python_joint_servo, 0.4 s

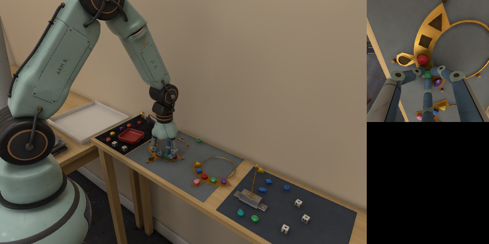R joints -12 26 123 -5 25 26, 379 79 17, -1 -1 -100, 99 -17 -1, 13, tips 0 -15 146, 13 7 146, -13 8 146. Torso joints 286. Camera 93 -640 608, 39 77 -50, 89 -45 0
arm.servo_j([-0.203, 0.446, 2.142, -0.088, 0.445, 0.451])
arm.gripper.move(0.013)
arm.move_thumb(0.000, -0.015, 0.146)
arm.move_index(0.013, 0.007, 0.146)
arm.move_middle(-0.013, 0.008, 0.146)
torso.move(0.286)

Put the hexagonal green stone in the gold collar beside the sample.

arm.servo_j([-0.203, 0.449, 2.143, -0.089, 0.440, 0.452])
arm.gripper.move(0.018)
arm.move_thumb(0.000, -0.017, 0.146)
arm.move_index(0.015, 0.009, 0.146)
arm.move_middle(-0.016, 0.009, 0.146)
